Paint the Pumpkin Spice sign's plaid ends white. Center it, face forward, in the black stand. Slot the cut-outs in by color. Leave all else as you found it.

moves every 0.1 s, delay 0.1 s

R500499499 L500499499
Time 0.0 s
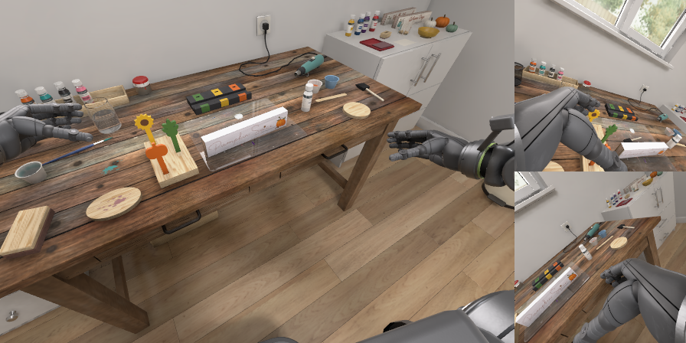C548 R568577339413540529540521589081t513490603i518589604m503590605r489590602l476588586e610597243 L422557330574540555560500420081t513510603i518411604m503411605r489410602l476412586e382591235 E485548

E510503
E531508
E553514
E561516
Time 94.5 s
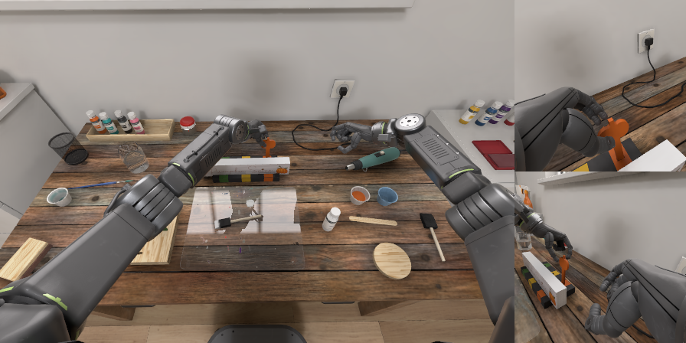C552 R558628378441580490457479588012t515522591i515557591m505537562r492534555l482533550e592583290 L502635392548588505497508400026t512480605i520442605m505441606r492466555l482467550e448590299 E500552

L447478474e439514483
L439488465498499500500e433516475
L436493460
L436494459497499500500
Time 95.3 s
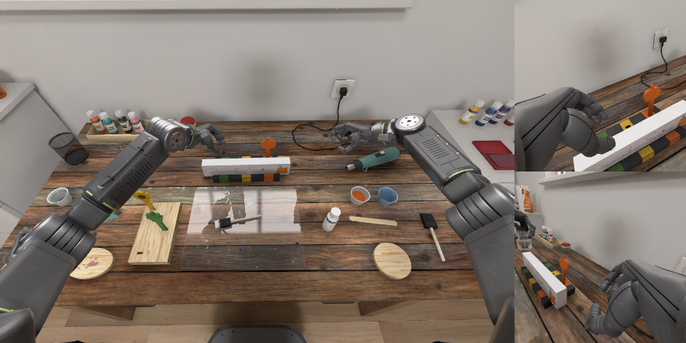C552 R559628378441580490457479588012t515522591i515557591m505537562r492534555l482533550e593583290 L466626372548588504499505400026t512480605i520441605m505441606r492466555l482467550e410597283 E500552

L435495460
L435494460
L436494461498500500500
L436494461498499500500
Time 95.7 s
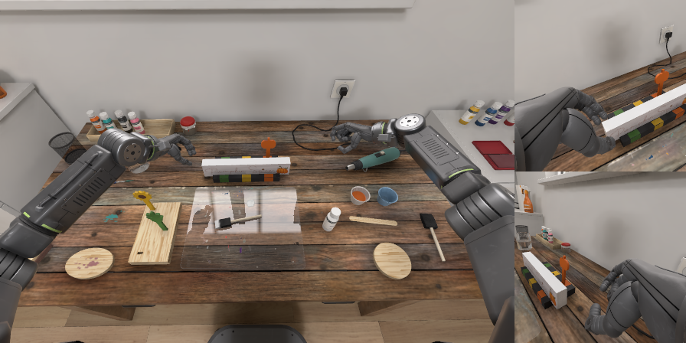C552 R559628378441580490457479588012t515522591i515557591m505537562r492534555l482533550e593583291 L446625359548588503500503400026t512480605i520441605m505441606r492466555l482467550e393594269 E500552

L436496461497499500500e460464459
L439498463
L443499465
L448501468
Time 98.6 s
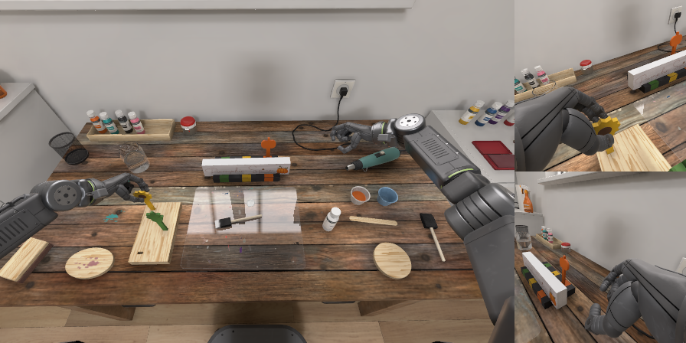C552 R559628378441580490457479588012t515522591i515557591m505537562r492534555l482533550e593583291 L414641338548587500501500400020t513476604i520444605m505444605r492466555l482467550e377581245 E500552

Lt500497500i500505500m500504500r500500501
Lt500497500i500505500m500505500
Lt500497500i500505500
Lt500497500i500505500m500505500
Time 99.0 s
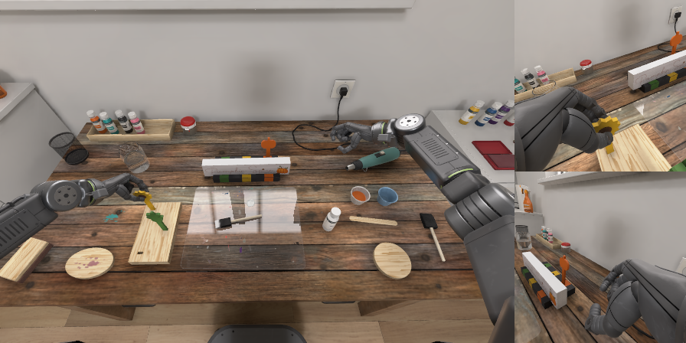C552 R559628378441580490457479588012t515522591i515557591m505537562r492534555l482533550e593583291 L414641338548588500501500400011t513473604i520449605m505449605r492466556l482467550e377581245 E500552

Lt500496500i500505500m500505500
Li500505500m500505500
Lt499500500i500502500m500501500
Lt500499499r500500499
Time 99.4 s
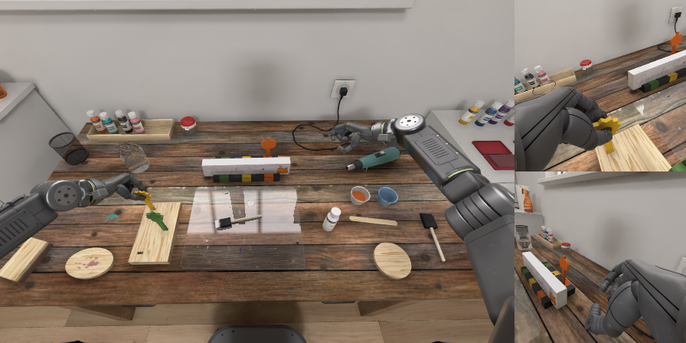C552 R559628378441580490457479588012t515522591i515557591m505537562r492534555l482533550e593583291 L414641338548588500501500400004t513471605i520455606m505454606r492466556l482467550e377581245 E500552

Li499500499
Ll501500499
Lr500500499
hold
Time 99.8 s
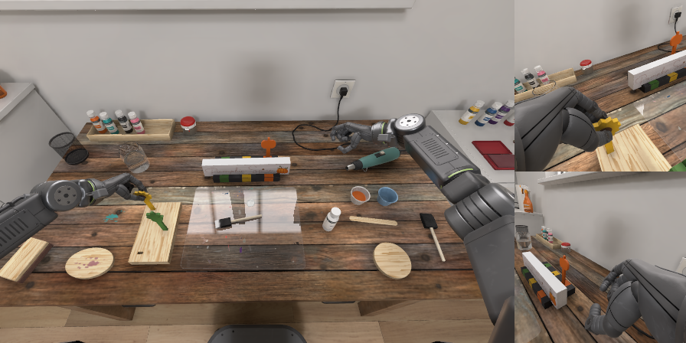C552 R559628378441580490457479588012t515522591i515557591m505537562r492534555l482533550e593583291 L414641338548588500501500400004t513471604i520455605m505454606r492466555l482468550e377581245 E500552

hold
L500494499
L500488499
L500480499m500500499
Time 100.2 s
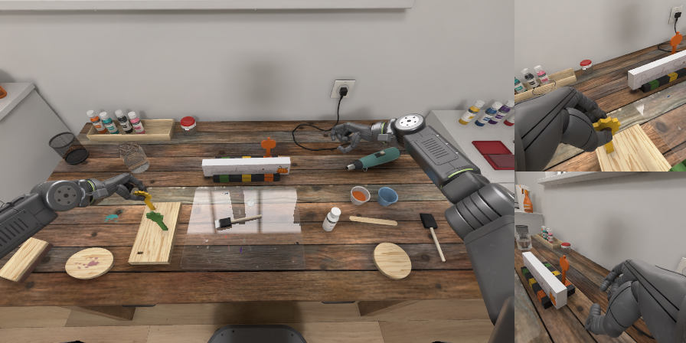C552 R559628378441580490457479588012t515522591i515557591m505537562r492534555l482533550e593583291 L414640338548588500501500400004t513471604i520454605m505454606r492466554l482467549e377581245 E500552

L502474500
L510468506
L520465514
L536468525
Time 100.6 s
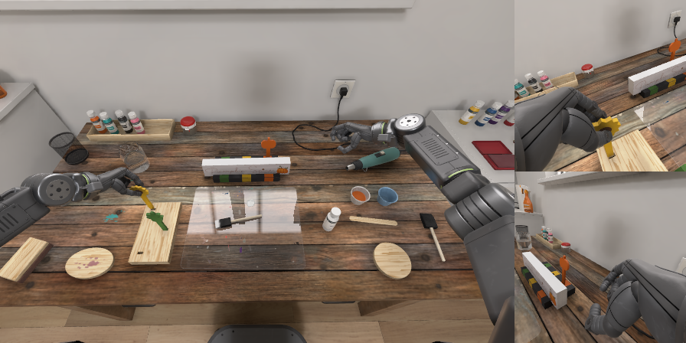C552 R559628378441580490457479588012t515522591i515557591m505537562r492534555l482533550e593583291 L415633339548588500501500400004t513471604i520454605m505453605r492466554l482468549e375577245 E500552

L548473534
L556479540500499499500
L558482542
L559485541499499500500
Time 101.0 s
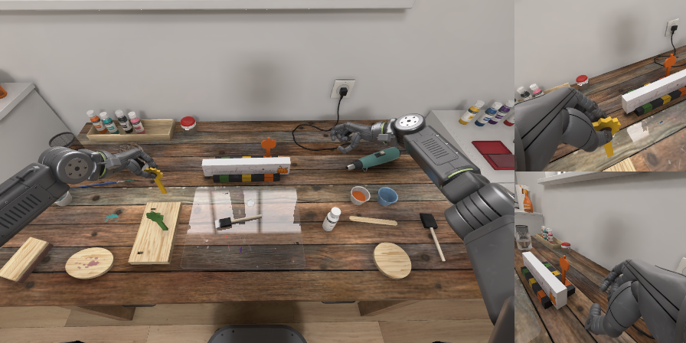C552 R559628378441580490457479588012t515522591i515557591m505537562r492534555l482533550e593583291 L427624348549587500501499400004t513471604i520454605m505453605r492466554l482468549e380584254 E500552

L558486540
L557487540
L556487540500499500500
L556487539
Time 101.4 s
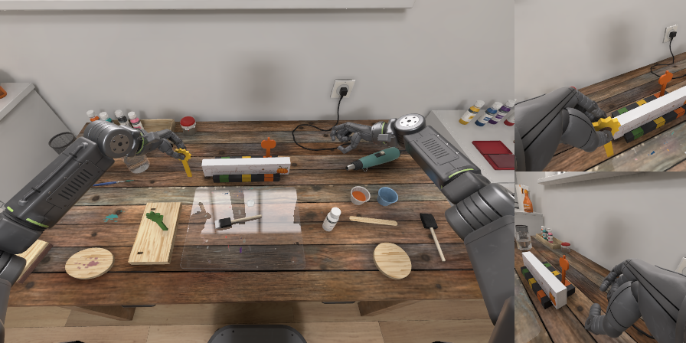C552 R559628378441580490457479588012t515522591i515557591m505537562r492534555l482533550e593583291 L446620362549587499502498400004t513471604i520454605m505453605r492466554l482468549e393591271 E500552

L556488539
L556488539500499500500t500499500
L555489538
L551493536
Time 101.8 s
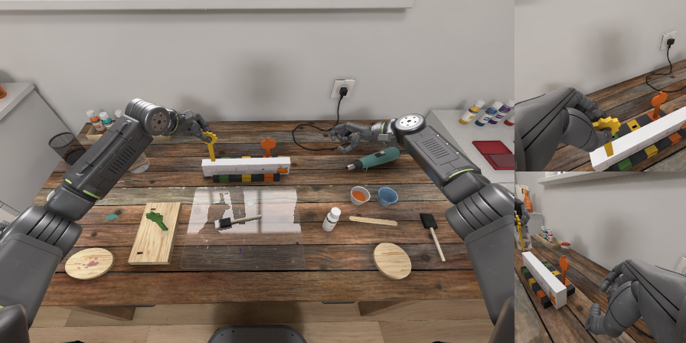C552 R559628378441580490457479588012t515522591i515557591m505537562r492534555l482533550e593583290 L463616375549587499503497400005t513471604i520454605m505453605r492466554l482468549e408592286 E500552

L546500533500500500500
L539510527
L531520522
L524529516
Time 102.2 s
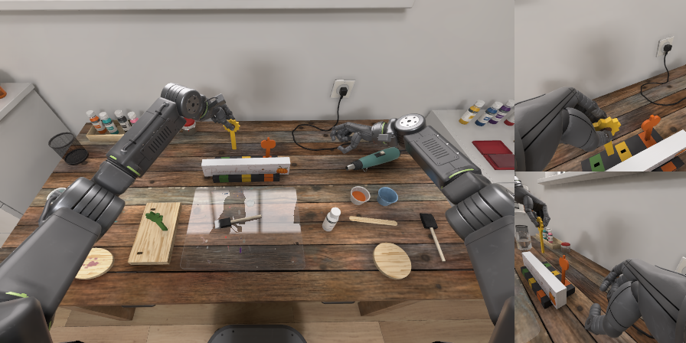C552 R558628378441580490457479588012t515522591i515557591m505537562r492534555l482533550e593583290 L479615387549587498503496400005t513471604i520454605m505453605r492466554l482468549e424588297 E500552

L518534513
L511527507500499500500
L504517503
hold
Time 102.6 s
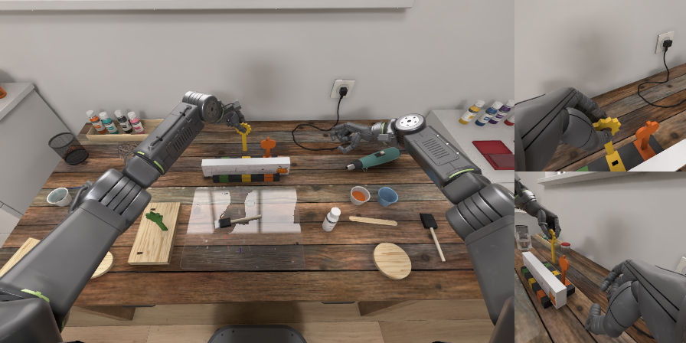C552 R558628378441580490457479588012t515522591i515557591m505537562r492534555l482533550e593583290 L486625392549587498502496400005t513471604i520454605m505453605r492466554l482468549e435588300 E500552

hold
hold
hold
hold
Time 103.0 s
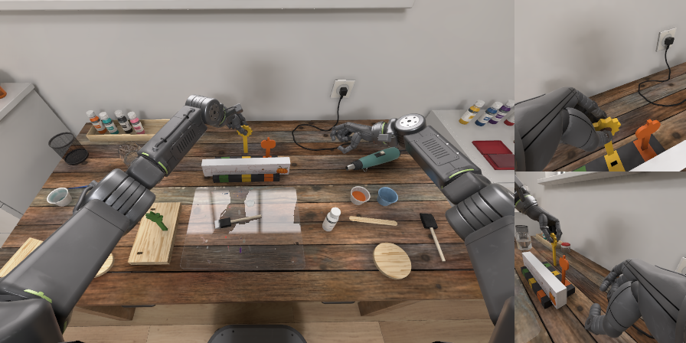C552 R558628378441580490457479588012t515522591i515557591m505537562r492534555l482533550e593583290 L487627393549587498503496400005t513471604i520454605m505453605r492466554l482468549e436588300 E500552

hold
L498499499
hold
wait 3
L500506494499498500500
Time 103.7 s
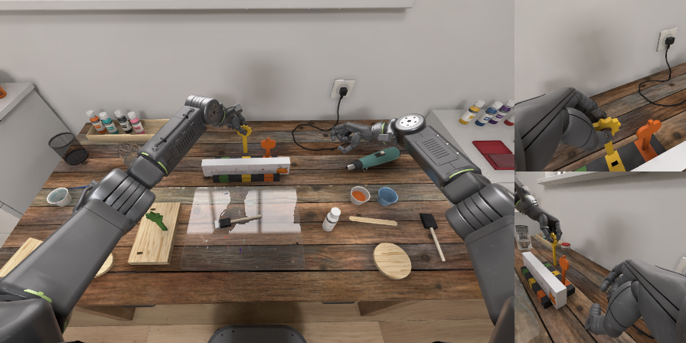C552 R558628378441580490457479588012t515522591i515557591m505537562r492534555l482533550e593583290 L486627393549587498503496400005t513471604i520454605m505453605r492466554l482468549e436588300 E500552

L500513490499496500500
L500518490e499507496
L500517493499498500500e501504498
L499514497
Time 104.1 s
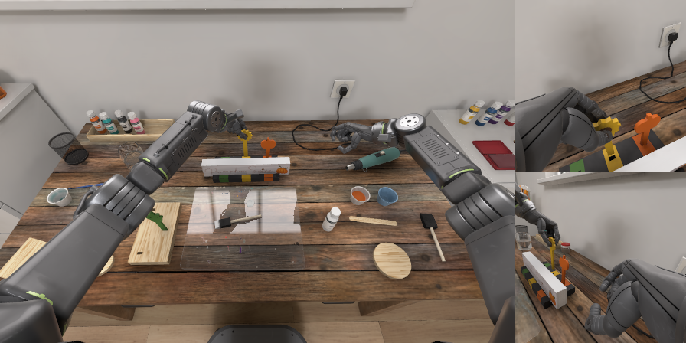C552 R558628378441580490457479588012t515522591i515557591m505537562r492534555l482533550e593583290 L487631391549587499506495400005t513471604i520454605m505453605r492466554l482468549e435590299 E500552

L499512498
L499509499
L499508498
L499507498
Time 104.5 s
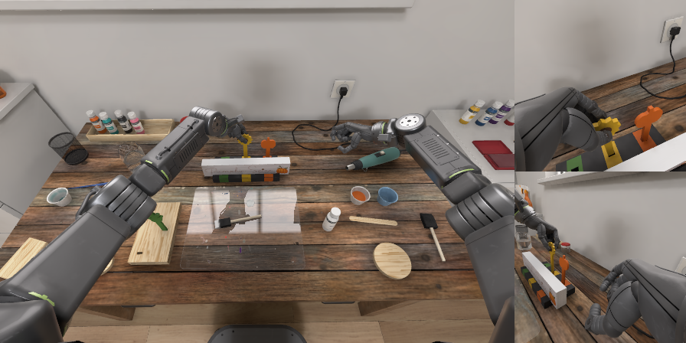C552 R558628378441580490457479588012t515522591i515557591m505537562r492534555l482533550e593583290 L486635391549587498507494400005t513471604i520454605m505453605r492466554l482468549e436590298 E500552

L500507498
hold
hold
L499500499t500498500
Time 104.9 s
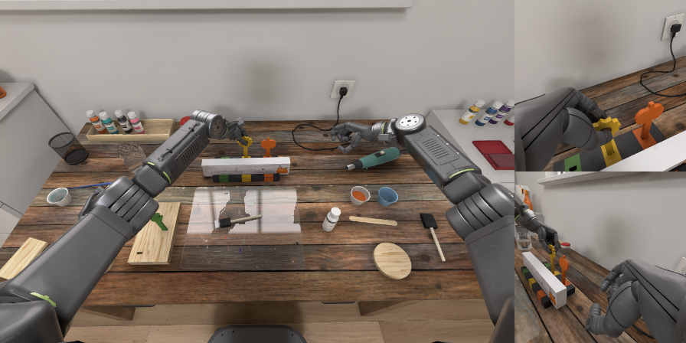C552 R559628378441580490457479588012t515522591i515557591m505537562r492534555l482533550e593583290 L487637390549587498507494400005t513471604i520454605m505453605r492466554l482468549e437591298 E500552

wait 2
L499499498
L499502498
L499507498
L499509498t500499500
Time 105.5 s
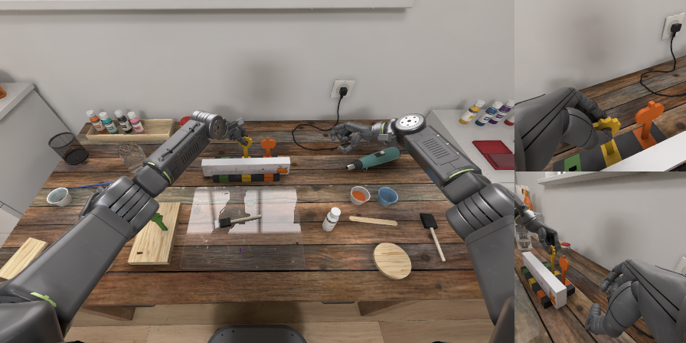C552 R558628378441580490457479588012t515522591i515557591m505537562r492534555l482533550e593583290 L487637391549587498507495400004t513471605i520454605m505453605r492466554l482468549e437591298 E500552

L499507498t500501500i500501500
Li500499500m500499500
Lt500502500i500498500m500498500
Lt500502500i500497500m500497500
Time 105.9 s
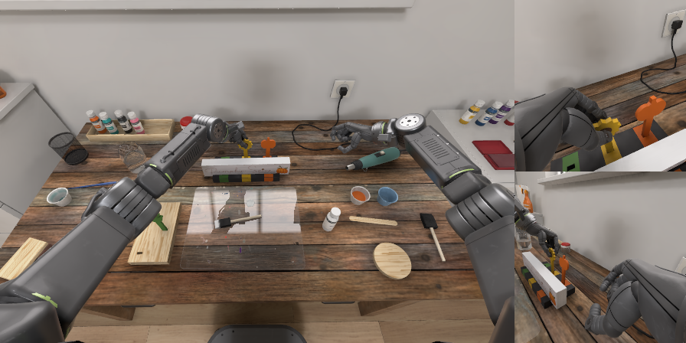C552 R558628378441580490457479588012t515522591i515557591m505537562r492534555l482533550e593583290 L487640390549587498507494400005t512472605i520454605m505453605r492466554l482468549e438591298 E500552

Lt500503500i500494500m500496500
Lt500502500m500496500r500500501l500500501
hold
hold
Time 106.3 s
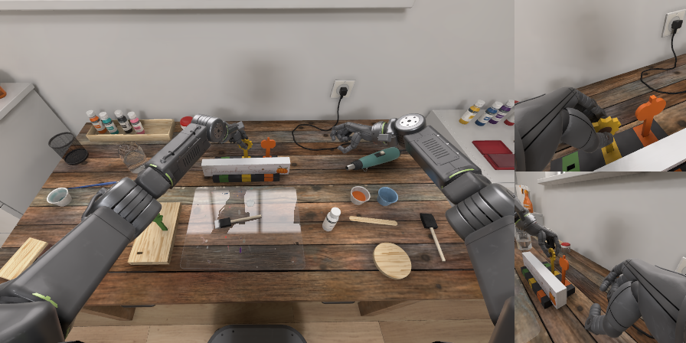C552 R558628378441580490457479588012t515522591i515557591m505537562r492534555l482533550e593583290 L487640390549587498507494400013t512474605i520449605m505449605r492466555l482468549e438591298 E500552

hold
L497494499t500505500i500495500m500495501
L492486498t500506500i500494500m500494501
L484474498m500495500
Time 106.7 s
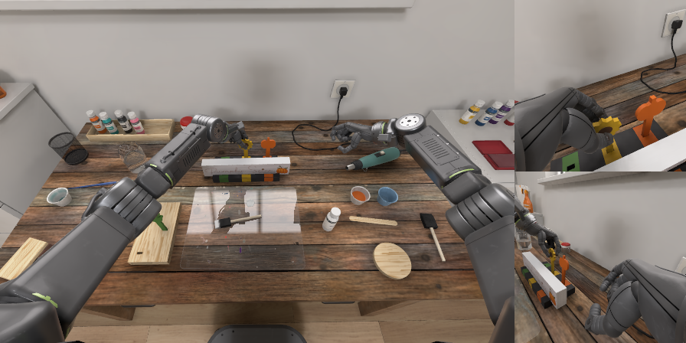C552 R558628378441580490457479588012t515522591i515557591m505537562r492534555l482533550e593583290 L486640390549587498507494400016t512475605i520447605m505446605r492466555l482468550e438591298 E500552

L475463498
L468463489i500499500
L462473472501501499500
L458485455
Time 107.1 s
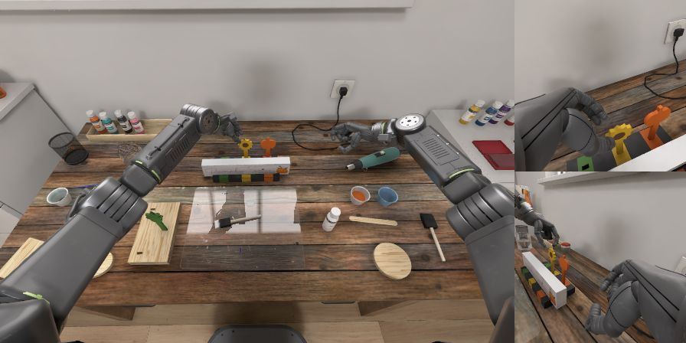C552 R558628378441580490457479588012t515522591i515557591m505537562r492534555l482533550e593583290 L480630390549587499507495400026t512480605i520442605m505442605r492466555l482468550e430591297 E500552

L456492445501502500500e437514459
L455494442501503500500
L456495441501503500500
L456496441501503500500
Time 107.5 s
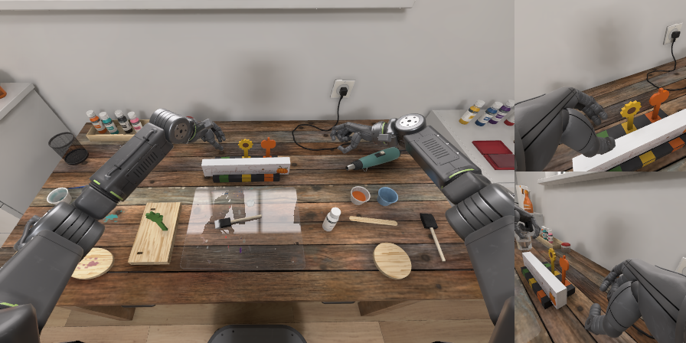C552 R559628378441580490457479588012t515522591i515557591m505537562r492534555l482533550e593583290 L467626375549587500506497400026t512480605i520441605m505442605r492466555l482468550e411595285 E500552

L456496441
L456496442501502500500
L456496442501503499500
L456496441
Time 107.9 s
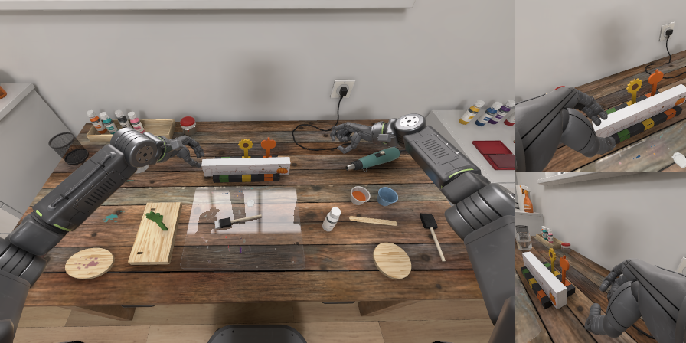C552 R559628378441580490457479588012t515522591i515557591m505537562r492534555l482533550e593583291 L453625357548588501504499400026t512480605i520441605m505442605r492466555l482468550e393594268 E500552

L455496440501503500500
L457497442
L460499445500502500500
L463501450
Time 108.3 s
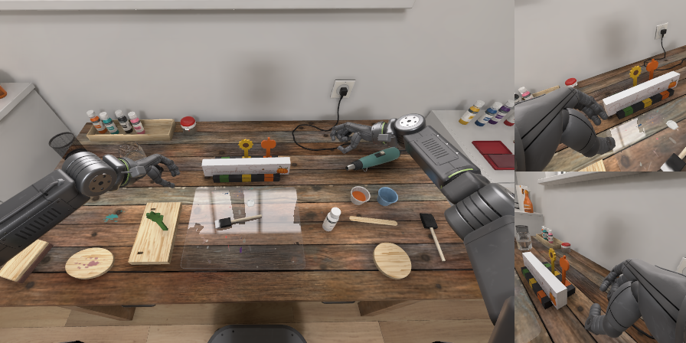C552 R559628378441580490457479588012t515522591i515557591m505537562r492534555l482533550e593583291 L439624339548588501502501400026t512480605i520441605m505442605r492466555l482468550e378582250 E500552

L466504454
L473504464
L484503477
hold
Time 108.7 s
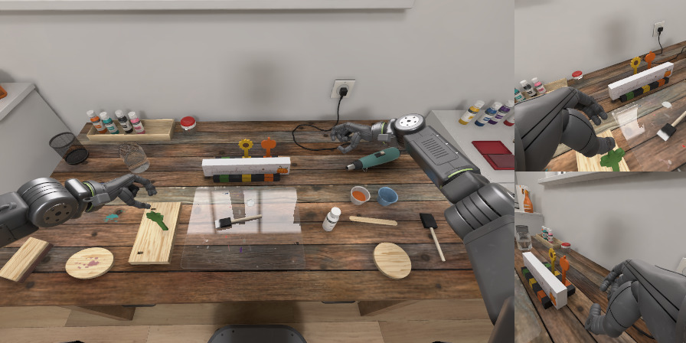C552 R559628378441580490457479588012t515522591i515557591m505537562r492534555l482533550e593583291 L428625324549587501501500400026t512480605i520441605m505442605r492466555l482468550e370560240 E500552

hold
hold
hold
hold
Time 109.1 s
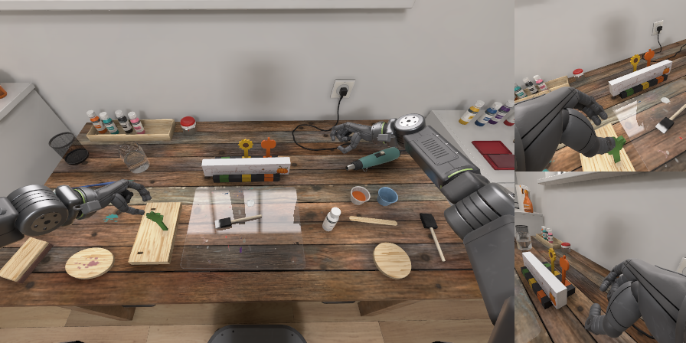C552 R559628378441580490457479588012t515522591i515557591m505537562r492534555l482533550e593583291 L426625321549587500500500400026t512480605i520441605m505442605r492466555l482468550e370555240 E500552

hold
L501500498
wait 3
L503511499
L505522499501499500500
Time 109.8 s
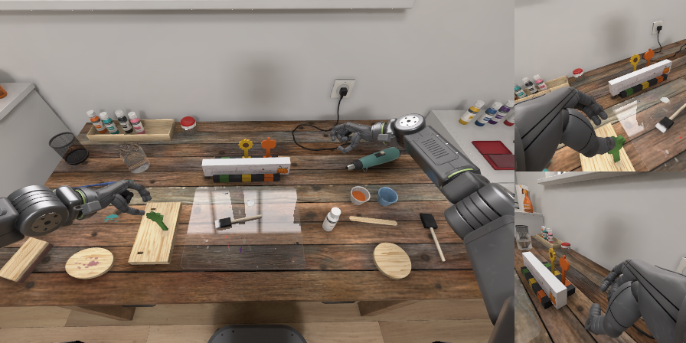C552 R559628378441580490457479588012t515522591i515557591m505537562r492534555l482533550e593583291 L426625321549587500500500400026t512480605i520441605m505442605r492466555l482468550e370555240 E500552

L506532499
L506535499t500496500i500503500m500502500
L505532499t500497500i500501500m500501500
L504526498r500500499e506524501
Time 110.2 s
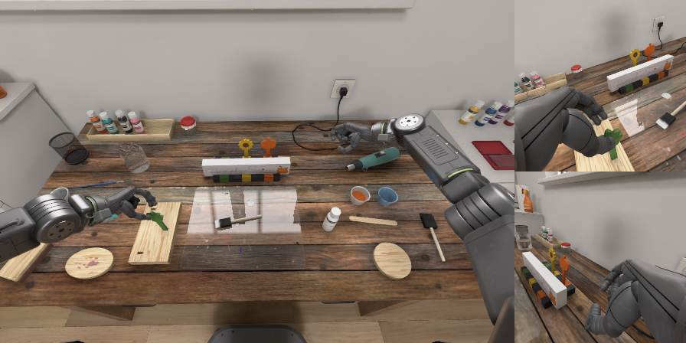C552 R559628378441580490457479588012t515522591i515557591m505537562r492534555l482533550e593583291 L428634321549587501501501400025t512480605i520442605m505442605r492466555l482468550e371565239 E500552

L503515498i500501500m500501500r499500500
Lt500499500
L501502499t500498500i500502500m500502500r500500501
Li500501500m500501500r501500500
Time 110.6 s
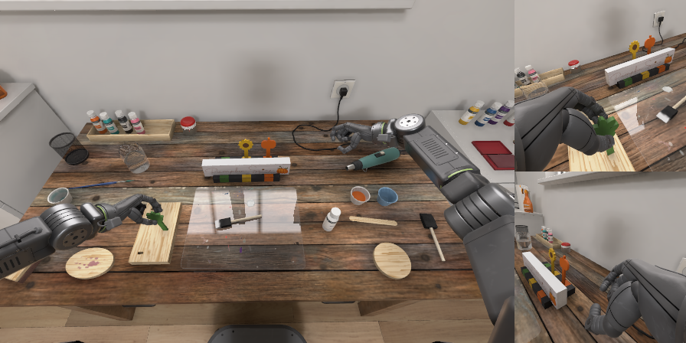C552 R559628378441580490457479588012t515522591i515557591m505537562r492534555l482533550e593583291 L429641321549587501501501400021t512477605i520444605m505443605r491466555l482468550e372571239 E500552

Lt500498500r500500499
Lt500495500i500505500m500504500r500499500
Lt500495500
Lt500495500i500505500m500505500r500500501
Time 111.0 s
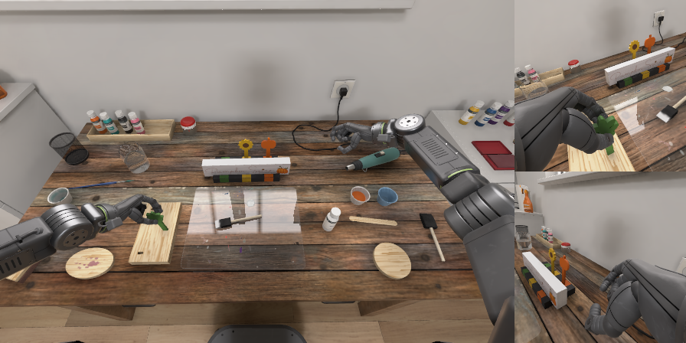C552 R559628378441580490457479588012t515522591i515557591m505537562r492534555l482533550e593583291 L429641321549587501501501400016t513474605i520445605m505445605r492466555l482468550e372571239 E500552

Lt500495500i500505500m500505500
Lt500495500i500505500m500505500
Lt500495500i500506500m500505500
Lt500498500i500502500m500501500
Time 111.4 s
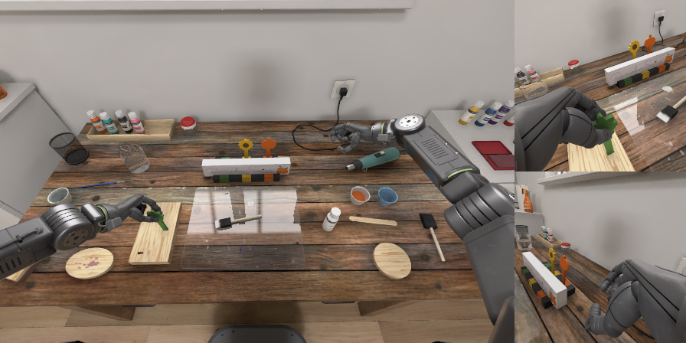C552 R559628378441580490457479588012t515522591i515557591m505537562r492534555l482533550e593583291 L429641321549587501501501400004t513469605i520452606m505451605r492466556l482468550e372571239 E500552

Lt500497498i500501499r500500499
Lt500497498
Ll500500499
Lr500500499
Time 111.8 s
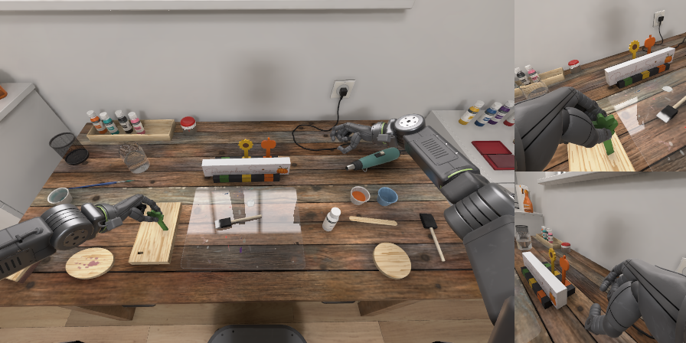C552 R559628378441580490457479588012t515522591i515557591m505537562r492534555l482533550e593583291 L429641321549587501501501400004t512468605i520453606m505452606r492466555l482468550e372571239 E500552

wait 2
L500494499
L500488499
L501479499
L502473500
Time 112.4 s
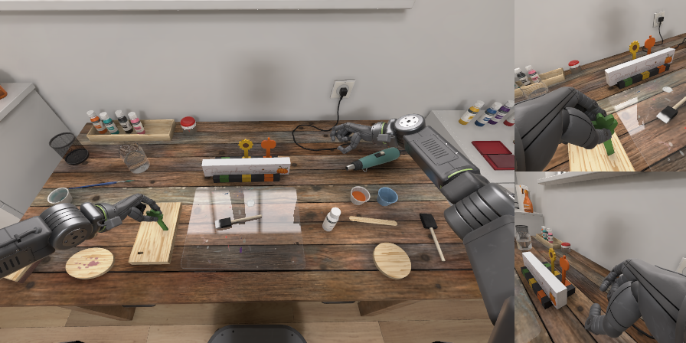C552 R559628378441580490457479588012t515522591i515557591m505537562r492534555l482533550e593583291 L428640321549587501501501400004t512468604i520452605m505452606r492466554l482468549e372570239 E500552

L506468508
L511467518
L519471533500500500500
L526476546
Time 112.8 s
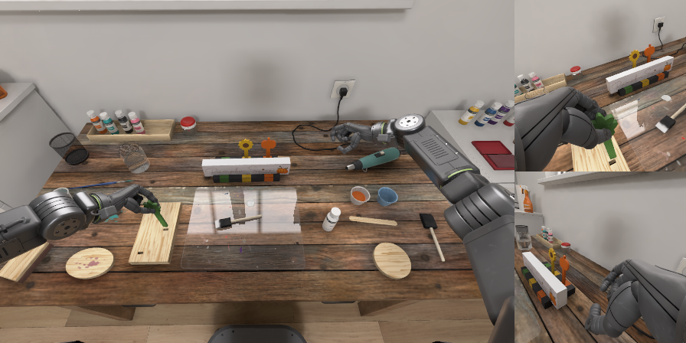C552 R559628378441580490457479588012t515522591i515557591m505537562r492534555l482533550e593583291 L430630324549587501501501400004t512468604i520452605m505451606r492466554l482468549e371566240 E500552

L532481556499499500500
L535485560
L536488560
L535489559500500500500
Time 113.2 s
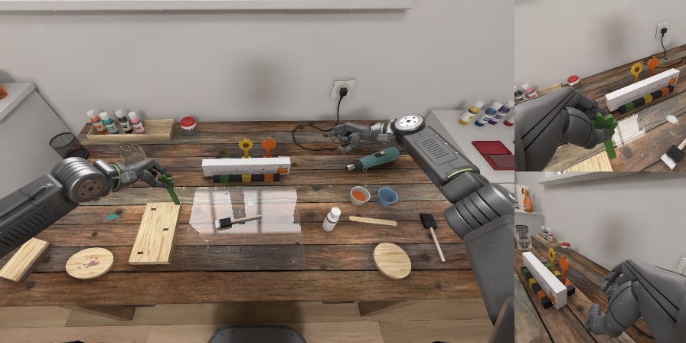C552 R559628378441580490457479588012t515522591i515557591m505537562r492534555l482533550e593583291 L438624340549587500502499400004t512468604i520452605m505451606r492466554l482468549e379583251 E500552

L534490558
L533490557500499500500
L533491557
L533492557499499500500
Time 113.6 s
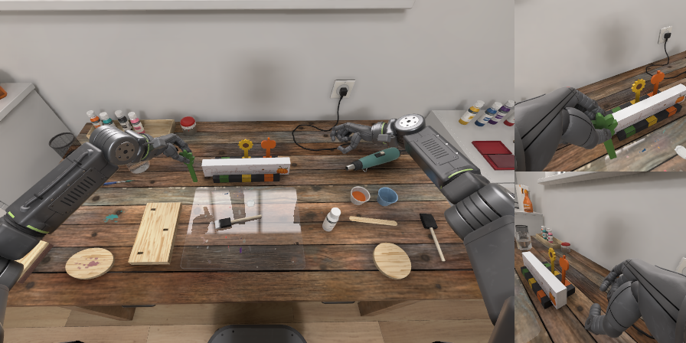C552 R559628378441580490457479588012t515522591i515557591m505537562r492534555l482533550e593583291 L449621359549587500502499400004t512468604i520452605m505451606r492466554l482468549e392592269 E500552

L533494556
L531497555
L527503548
L523511540501498501500
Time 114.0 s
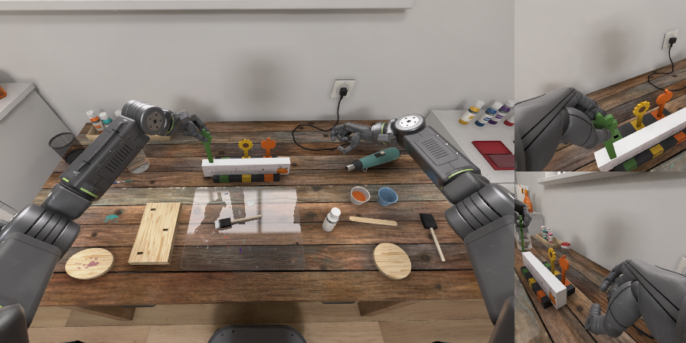C552 R559628378441580490457479588012t515522591i515557591m505537562r492534555l482533550e593583290 L459619378549587498502497400004t512468604i520452605m505451606r492466554l482468549e408591286 E500552

L517521531
L512527524
L507523514
hold
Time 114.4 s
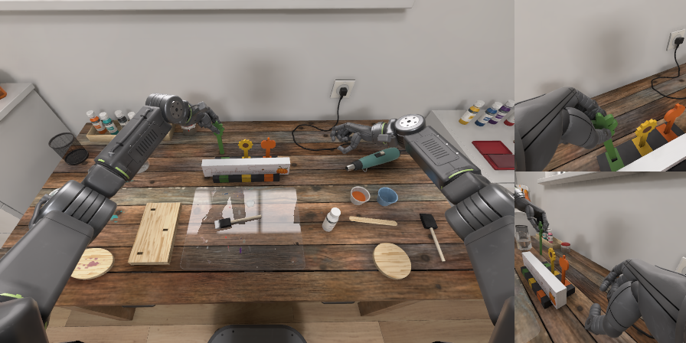C552 R559628378441580490457479588012t515522591i515557591m505537562r492534555l482533550e593583290 L466623390549587499502497400004t512468604i520452605m505451606r492466554l482468549e421589295 E500552

L500506501
hold
L499501499500500500500
hold
